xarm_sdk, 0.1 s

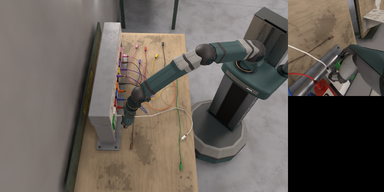R 744 -264 140, 2 -62 -78, 67 59 -45, 14, tips 17 27 106, 17 67 108, 6 44 74. Base. Camera 1082 281 1340, -36 -40 -84, -74 67 0
arm.set_servo_cartesian([744.2, -264.1, 140.4, -149.9, 25.5, 145.5])
arm.set_gripper_position(122)
arm.move_thumb(17.5, 26.8, 106.3)
arm.move_index(17.2, 67.3, 108.1)
arm.move_middle(6.5, 43.9, 73.9)
base.move(0.0, 0.0, 0.0)

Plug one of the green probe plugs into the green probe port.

arm.set_servo_cartesian([736.5, -232.4, 144.6, -156.0, 25.7, 135.3])
arm.set_gripper_position(135)
arm.move_thumb(17.5, 25.8, 106.4)
arm.move_index(17.2, 68.2, 108.1)
arm.move_middle(6.5, 43.9, 74.1)
